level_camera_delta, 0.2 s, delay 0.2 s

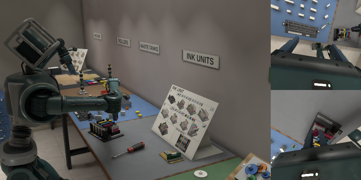R -139 601 1590, 0 100 0, -22 0 -98, 20. L -426 384 1885, 36 93 -1, 37 -16 -91, 110. Base. Camera 703, -1 27 96, 100 4 0

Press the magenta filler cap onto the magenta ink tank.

R500519500500500500489 L500500500 B500500500
